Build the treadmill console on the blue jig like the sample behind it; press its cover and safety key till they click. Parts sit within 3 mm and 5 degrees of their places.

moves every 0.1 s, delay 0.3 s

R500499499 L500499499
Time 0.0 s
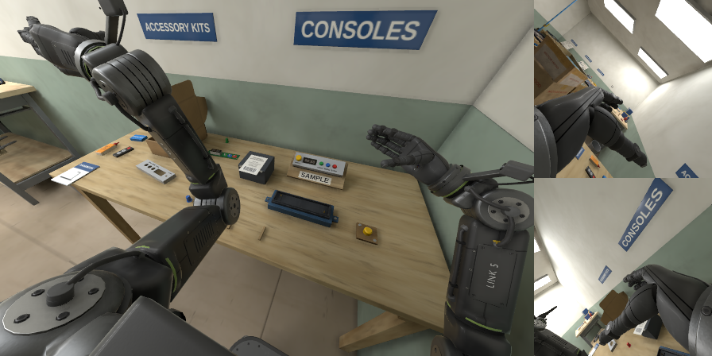C542 R559551328402490515517481597081t513490603i518589604m503590605r489590602l476588586e588616250 L419508353464486592591517538081t513510603i518411604m503411605r489410602l476412586e472592323 E524542

hold
Ri501500500r500491501l500498501
Rm501500500r500464495l502480506
Ri502500500m502500500r502447472l505455497
Rr502458456l506449473
Rr502482464l503470461
Rl501491472
Rl500500487
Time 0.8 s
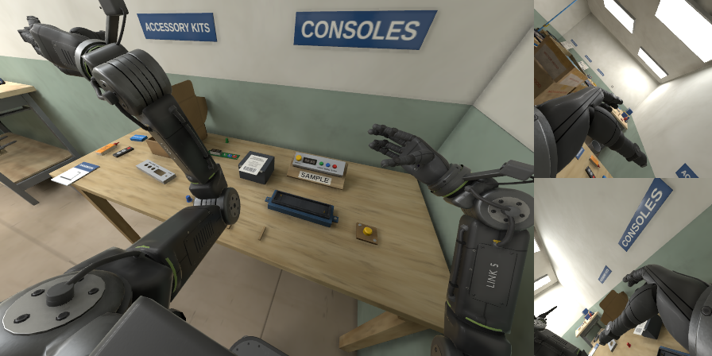C542 R559551329402490515517481597081t513490603i519589604m505590605r490541585l480552588e588616250 L419508353464486592591517538081t513510603i518411604m503411605r489410602l476412586e472592323 E524542

Rr500500496l501500495
R496501502
R491503507500500499500i500499500
R483507517500500496500t500506501i500491501m500494500
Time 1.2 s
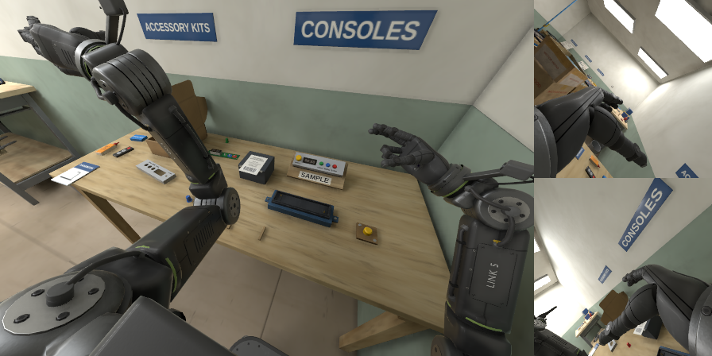C542 R559551329402490515517481597081t513489603i520589604m505590605r491533559l482532553e588616250 L419508353464486592591517538081t513510603i518411604m503411605r489410602l476412586e472592323 E524542

R474510528499500491500t500511501i500486501m500488500e504487514
R470512538499500486500t500512501i500487500m500488500e507479522
R469511544498500481500t500512500i500488500m500488500
R471508549498501478500t500512500i500494500m500488500e509461536
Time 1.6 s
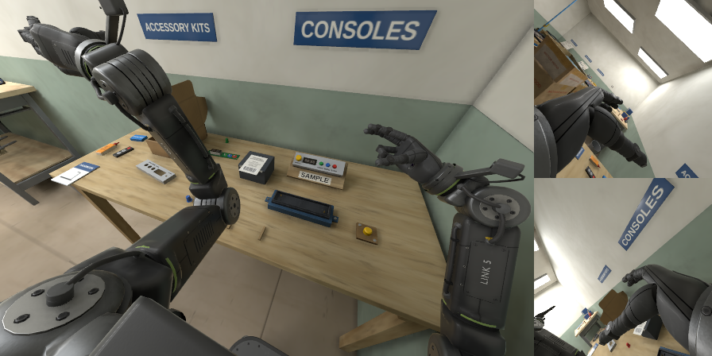C542 R557552331402491515516481597081t513491604i520585605m505588605r492533556l482533550e587616251 L419508353464486592591517538081t513510603i518411604m503411605r489410602l476412586e472592324 E524542

R474503552497501476500t500506500i500495500m500490500e511450539
R476498554497501476500t500505500i500496500m500495500e511441540
R476495553497501476500t500501500i500499500m500499500e507433540
R474497550498501475500t501514498i500494499m500494498r500501498l500500499e501432536
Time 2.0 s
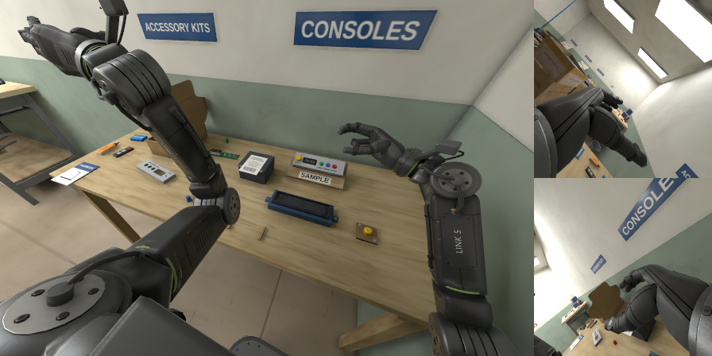C542 R547556345401509514512480597051t513507605i520570605m505572605r492533556l482533550e589607260 L419508353464486592591517538081t513510603i518411604m503411605r489410602l476412586e472592323 E524542

R471502545498502475500t500502500i500499500m500499500r500501500l500501500e492437533
R470513537498502475500t500509499i500495500m500495499r500500499e483451528
R471523529498502476500t499496501i500502501m500502501r500500501l500500501
R476527520498501479500i500502500 L500499498
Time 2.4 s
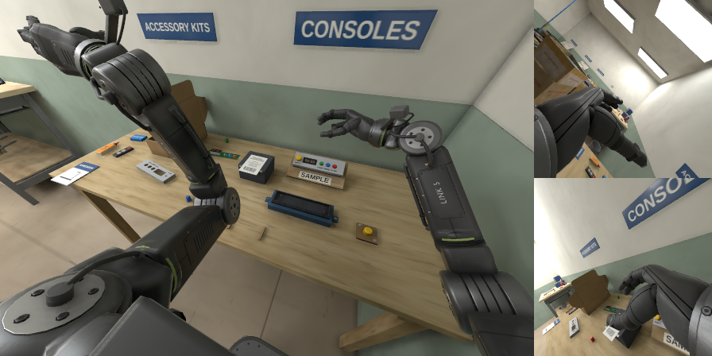C542 R538557363407535513506481598040t513513604i520566605m505565605r492533555l482533550e591587273 L419508353464486592591517538081t513510603i518411604m503411605r489410602l476412586e472592323 E524542

R482526512499501484500
R489519506499501489500t500498500
R494511502
hold
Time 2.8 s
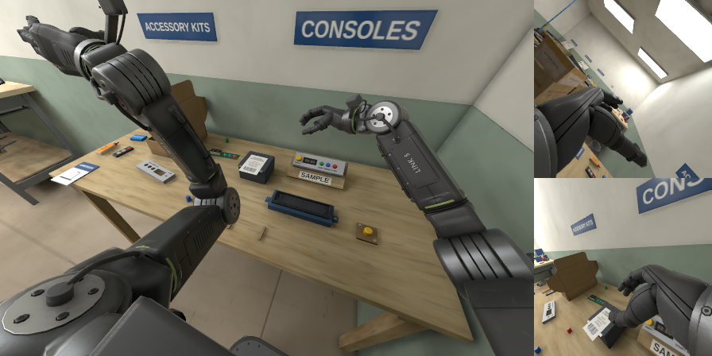C542 R529564374420559512502482598037t512515605i520565606m505565605r492534556l482533550e586574280 L419508353464486592591517538081t513510603i518411604m503411605r489410602l476412586e472592323 E524542

R500501499500500499500
hold
hold
hold
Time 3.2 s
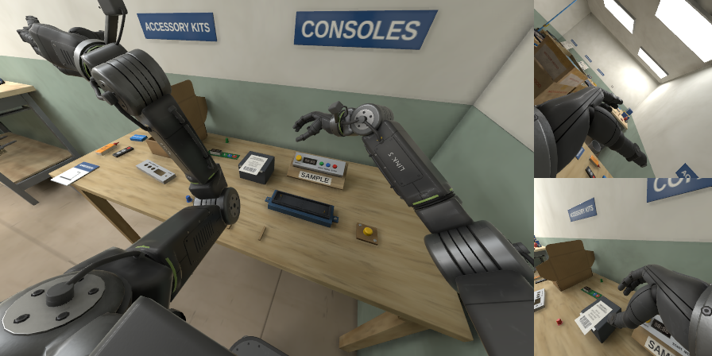C542 R527569376426566512501483599040t512513605i520566605m505565605r492534556l482533551e583573282 L419508353464486592591517538081t513510603i518411604m503411605r489410602l476412586e472592323 E524542

hold
hold
R501499497
R501498497
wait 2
R500499498
hold
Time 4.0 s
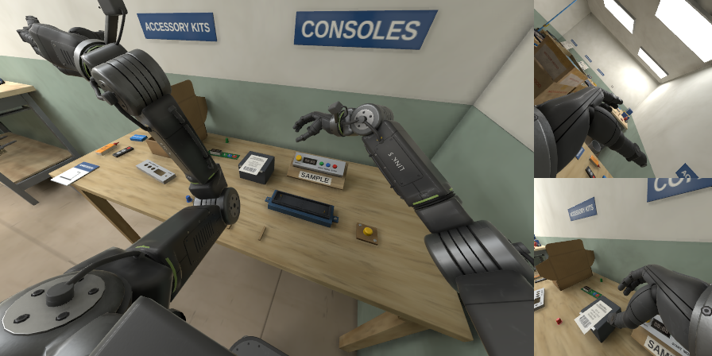C542 R527569376426567512501483599040t512513605i520566605m505565605r492534556l482533551e583573282 L419508353464486592591517538081t513510603i518411604m503411605r489410602l476412586e472592323 E524542

hold
B500501500
B501505500
B503514500
B505524500
B507533499
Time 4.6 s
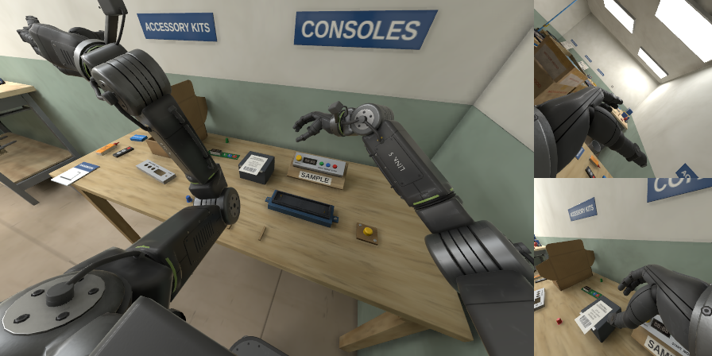C542 R527569376426567512501483599040t512513605i520566605m505565605r492534556l482533551e583573282 L419508353464486592591517538081t513510603i518411604m503411605r489410602l476412586e472592323 E524542

B508540499
B510547499
B511553499
B512558499
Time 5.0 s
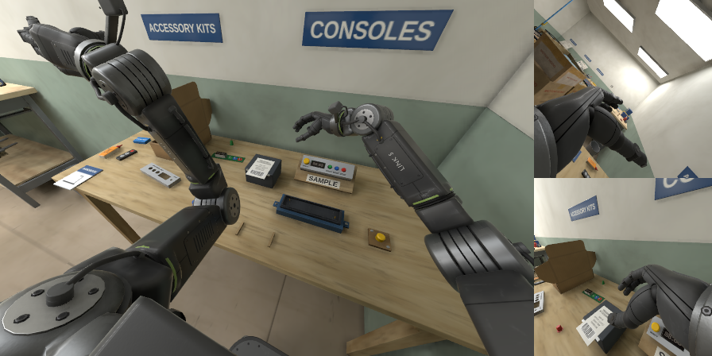C542 R527569376426566512501483599040t512513605i520566605m505565605r492534556l482533551e585573281 L419508353464486592591517538081t513510603i518411604m503411605r489410602l476412586e473592322 E524542

B512562499
B513564500
B513565499
B513564499
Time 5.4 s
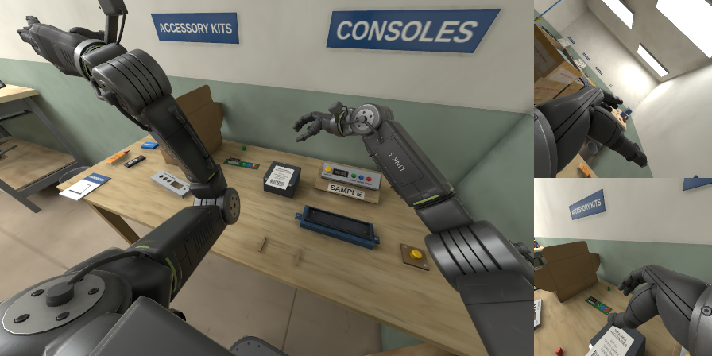C542 R527569376426566512501483599040t512513605i520566605m505565605r492534556l482533551e586573280 L419508353464486592591517538081t513510603i518411604m503411605r489410602l476412586e474592321 E524542

B513561499
B512557499
B511553499
B509547499
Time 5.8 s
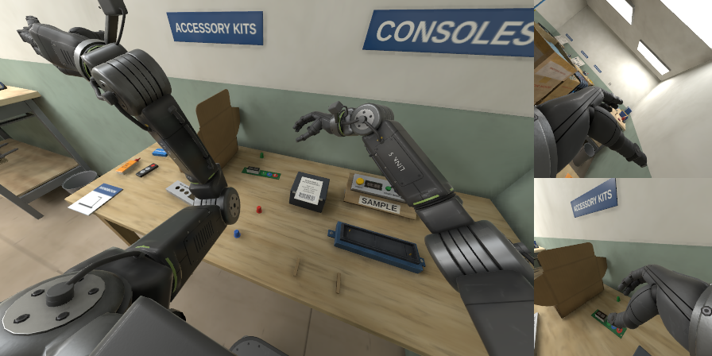C542 R527569376426567512501483599040t512513605i520566605m505565605r492534556l482533551e586573280 L419508353464486592591517538081t513510603i518411604m503411605r489410602l476412586e475592321 E524542

B508540500
B506532500
B505524500
B503514500
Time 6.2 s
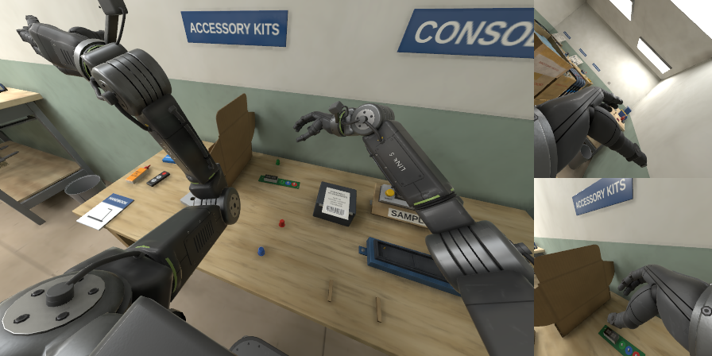C542 R527569375427567512501483599040t512513605i520566605m505565605r492534556l482533551e586573280 L419508353464486592591517538081t513510603i518411604m503411605r489410602l476412586e474592321 E524542

hold
hold
hold
hold
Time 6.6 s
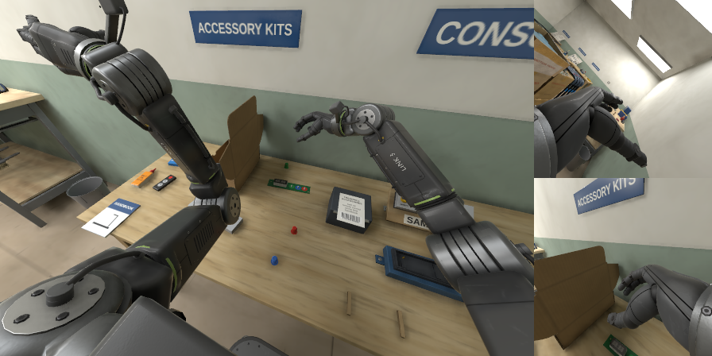C542 R527569375427567512501483599040t512513605i520566605m505565605r492534556l482533551e585573281 L419508353464486592591517538081t513510603i518411604m503411605r489410602l476412586e473592322 E524542

hold
hold
hold
hold
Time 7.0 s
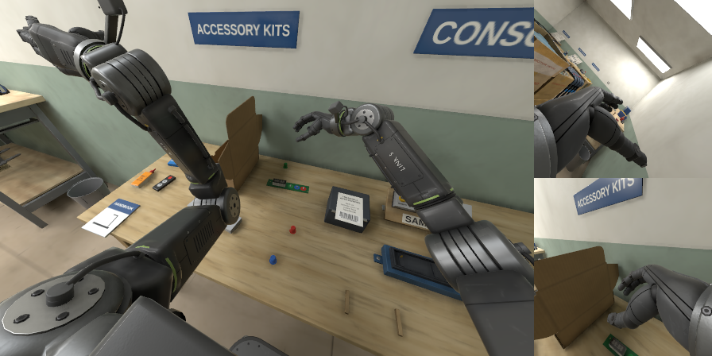C542 R527569376426567512501483599040t512513605i520566605m505565605r492534556l482533551e583573282 L419508353464486592591517538081t513510603i518411604m503411605r489410602l476412586e471592323 E524542

R499506499500501498500
R496515501499503495500
R493530504499506491500
R490542506498509488500
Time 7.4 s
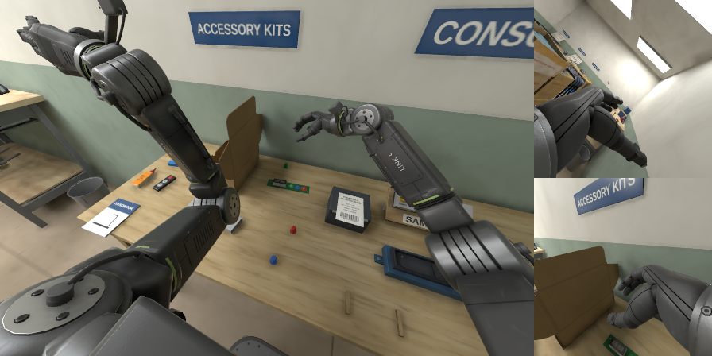C542 R527569376427567512501483599040t512513605i520566605m505565605r492534556l482533551e583573282 L419508353464486592591517538081t513510603i518411604m503411605r489410602l476412586e472592323 E524542

R488553507497511485500
R487559507497512483500
R487563507496512482500
R487564507495512482500e474504508
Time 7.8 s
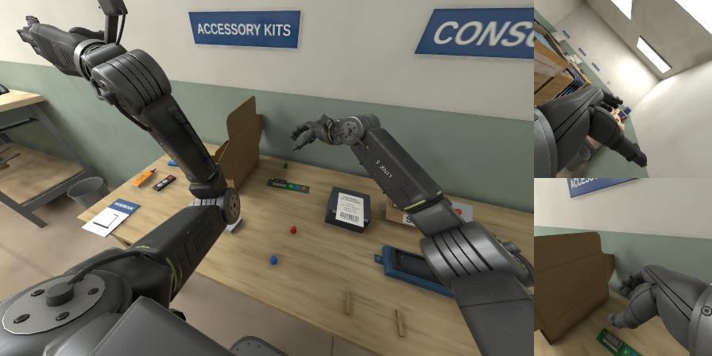C542 R525580378435574516507485599040t512513605i520566605m505565605r492534556l482533551e582574282 L419508353464486592591517538081t513510603i518411604m503411605r489410602l476412586e472592323 E524542

R487562507495512483500e472495510
R489557506495512484500e470489511
R492546504496510487500e471488510
R496534502497507490500e476491507
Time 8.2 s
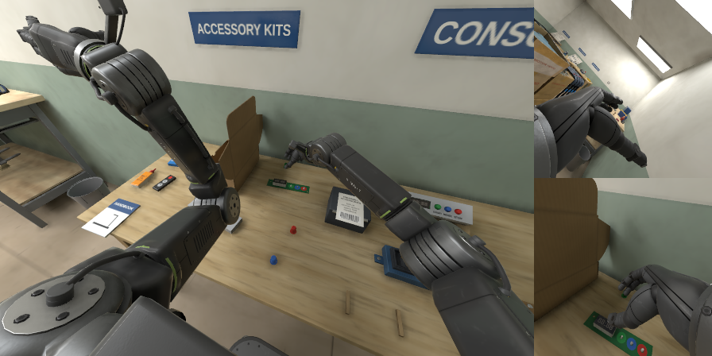C542 R521601381453586519517488598040t512513605i520566605m505565605r492534556l482533551e576577284 L419508353464486592591517538081t513510603i518411604m503411605r489410602l476412586e472592323 E524542

R498519501498504494500e482494505
R500509499
R500503499
R500500498500501499500
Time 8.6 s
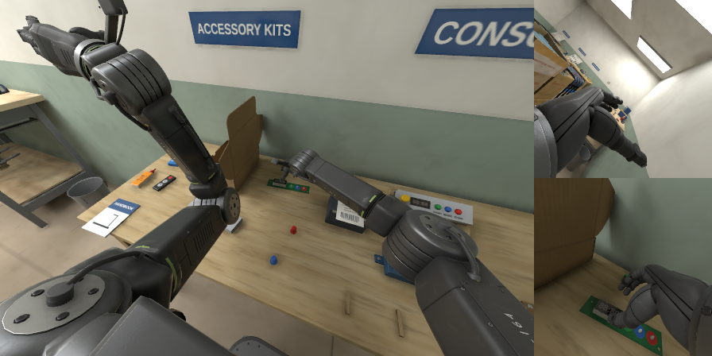C542 R518617383468593519526489596040t512513605i520566605m505565605r492534556l482533551e568574287 L419508353464486592591517538081t513510603i518411604m503411605r489410602l476412586e472592323 E524542

hold
R500499498
hold
hold
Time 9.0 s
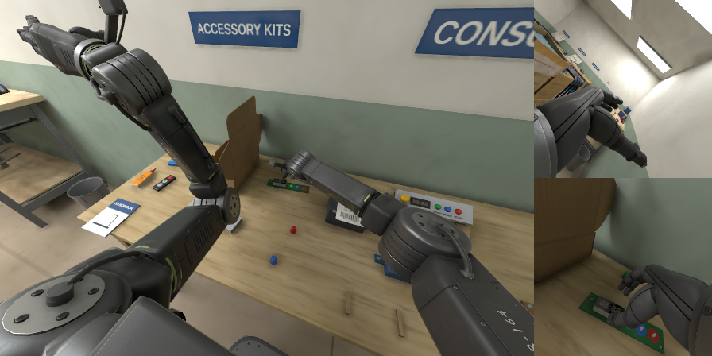C542 R518619383470594519527489596040t512513605i520566605m505565605r492534556l482533551e565573287 L419508353464486592591517538081t513510603i518411604m503411605r489410602l476412586e472592323 E524542

R500503499
R500508500
R499514501
R499518501t500503500i500497500m500497500
R499518501t500509500i500492500m500491500
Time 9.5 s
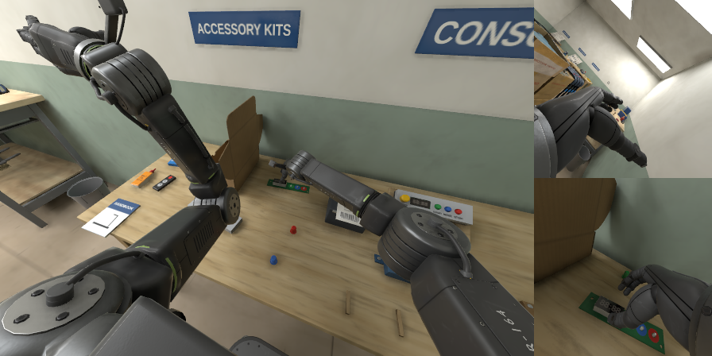C542 R518619383470594519527489596040t512513605i520566605m505565605r492534556l482533551e565573287 L419508353464486592591517538081t513510603i518411604m503411605r489410602l476412586e472592323 E524542

R500515500t500512500i500488500m500488500
R500510499t500512500i500488500m500489500
Rt501504499i500498500m500498499r500500499l500500499
Rt501510497i499498499m500496498r500500498l500500498
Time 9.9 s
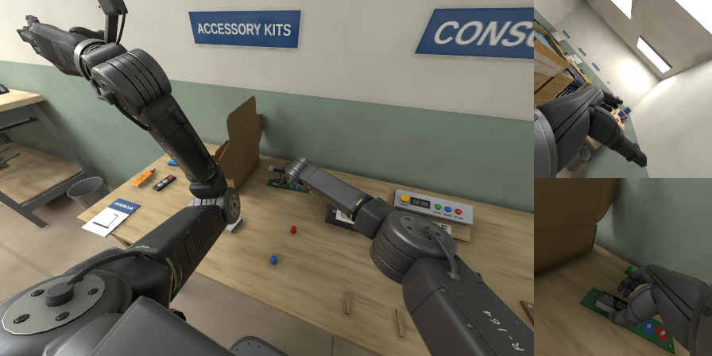C542 R518625384470594519527490596029t512519605i520560605m505560606r492534556l482533551e562576287 L419508353464486592591517538081t513510603i518411604m503411605r489410602l476412586e472592323 E524542

Rt501518494i499494498m500492496r500500497l501500498
Rt501519493i499491497m499491496l501500498
Rt501520493i499489497m499489496r500500498l501500498
Rr500500498
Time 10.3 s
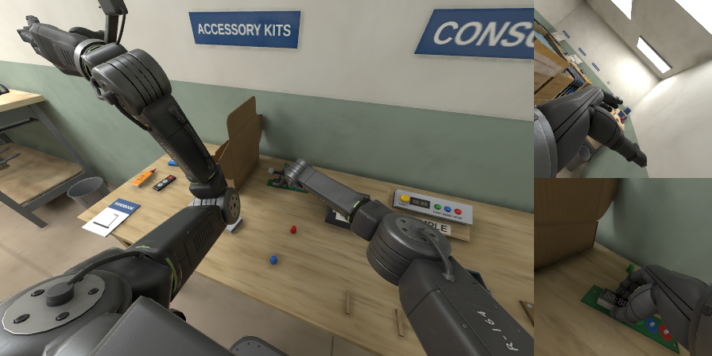C542 R518627384470594519527489596020t513524604i520556605m505556605r492534554l482533549e561577287 L419508353464486592591517538081t513510603i518411604m503411605r489410602l476412586e472592323 E524542

Rr500500498l500500498
Rr500500498l500500498
hold
R501498498r500500498l500501498
R501493498
R502481497
R503466496r500501499l500501499
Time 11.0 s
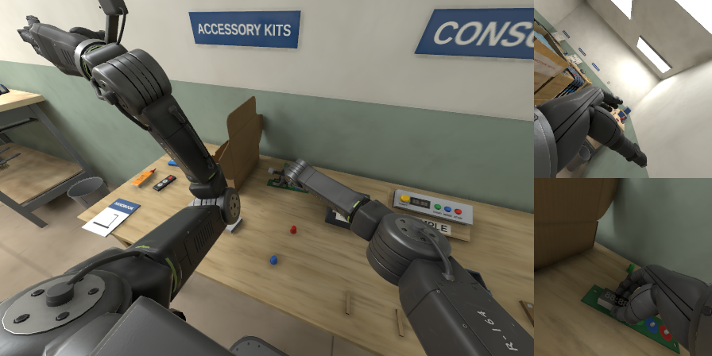C542 R518627384470594519527489596019t513524604i520555605m505555605r492533550l482533545e561577287 L419508353464486592591517538081t513510603i518411604m503411605r489410602l476412586e472592323 E524542

R507453492
R512444487500501501500i499494498m500488495r500501499l500501499
R520444479
R528449470500501500500
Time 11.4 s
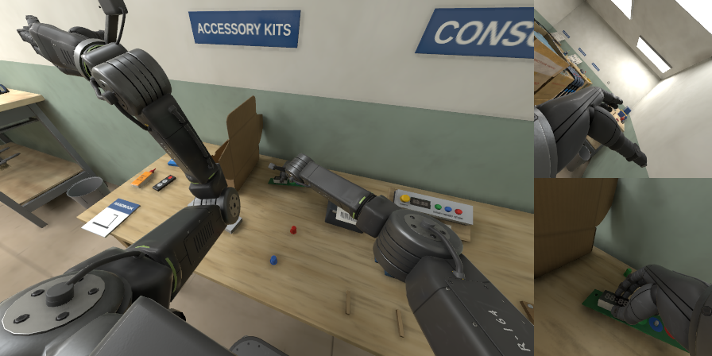C542 R518620383470594519527489596017t513525604i520553605m505556606r492534548l482535544e563574287 L419508353464486592591517538081t513510603i518411604m503411605r489410602l476412586e472592323 E524542

R536457462499501500500r500501499
R542467456499501500500
R546476452499501500500
R549483450499501500500
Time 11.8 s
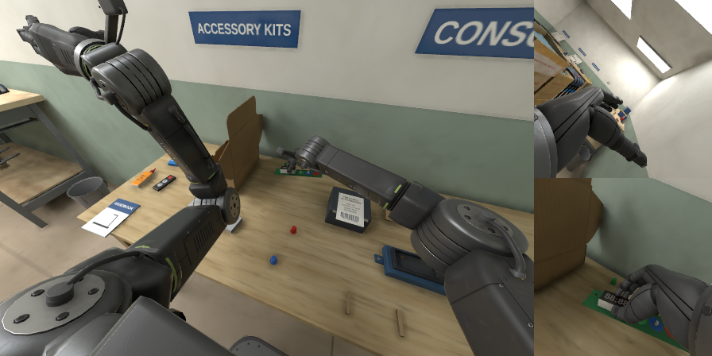C542 R525603377470593520529489595017t513525604i520553605m505556606r492535548l482535543e576566286 L419508353464486592591517538081t513510603i518411604m503411605r489410602l476412586e472592323 E524542

R550488449499502500500
R551491449
R551493449
R551495449499501500500
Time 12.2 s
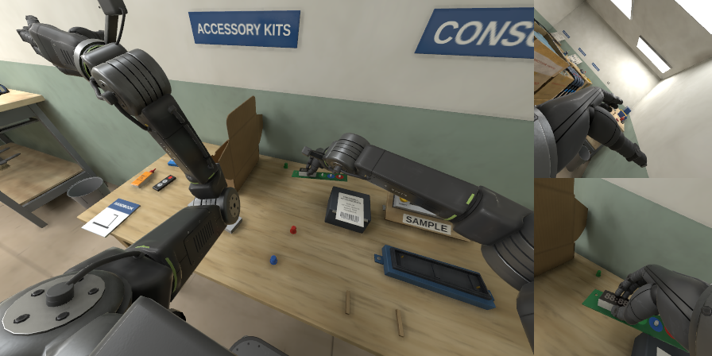C542 R540595362471593520530489595017t513525604i520553605m505556606r492535547l482535543e596562277 L419508353464486592591517538081t513510603i518411604m503411605r489410602l476412586e472592323 E524542

R551497449499501500500
R551499449499501500500
R551502449499501500500
R551505449499502500500
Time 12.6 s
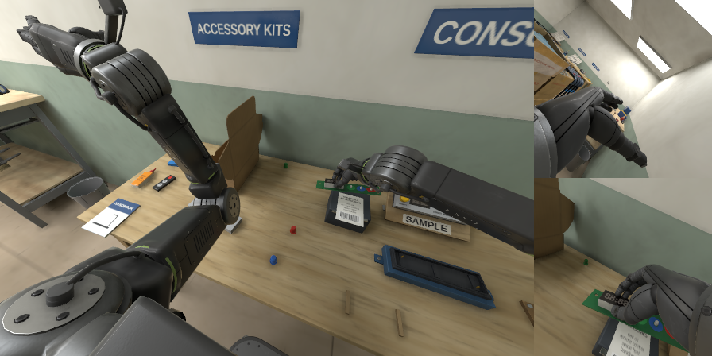C542 R556593345471593521532489594017t513525604i520553605m505556606r492535547l482535543e612561261 L419508353464486592591517538081t513510603i518411604m503411605r489410602l476412586e471592323 E524542

R550508450
R550511450
R549514450499501500500
R549517450
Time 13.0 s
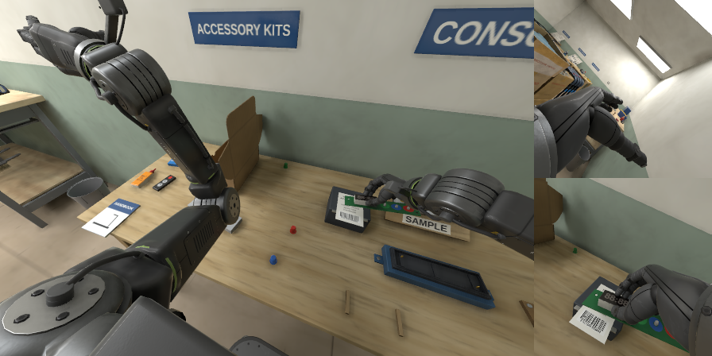C542 R573594329471593521534489594017t513525604i520553605m505556606r492535547l482535543e624561241 L419508353464486592591517538081t513510603i518411604m503411605r489410602l476412586e471592323 E524542

R547521452499501500500
R544525454t501518494m500487494r499501500
R538530461
R530533469
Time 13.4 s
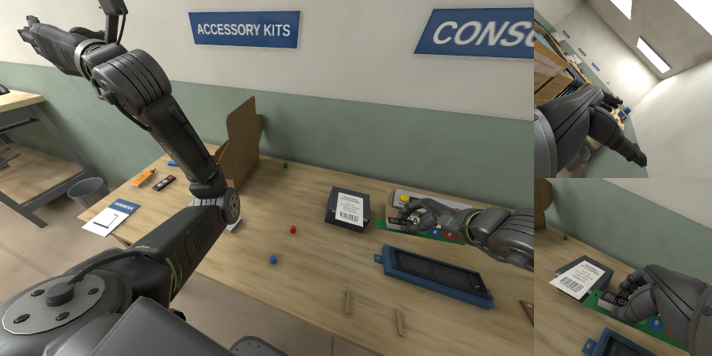C542 R591599311471593521535490593017t513525604i520553605m505556606r492535547l482535543e629562212 L419508353464486592591517538081t513510603i518411604m503411605r489410602l476412586e471592324 E524542

R520532479
R511527487
R504518494
R501510497
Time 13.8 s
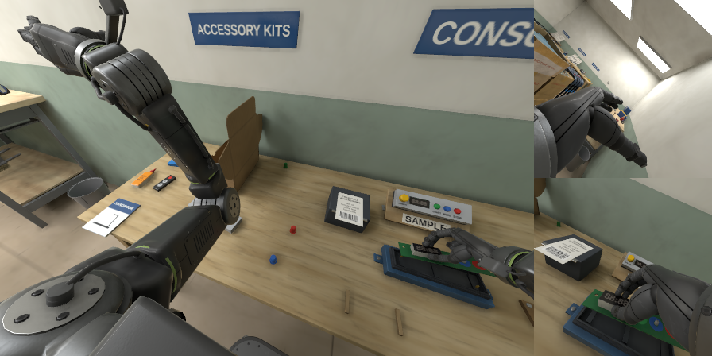C542 R602608301471593521535490593017t513525604i520553605m506556606r491536547l482535543e628562199 L419507353464486592591517538081t513510603i518411604m503411605r489410602l476412586e471592324 E524542

hold
hold
hold
hold
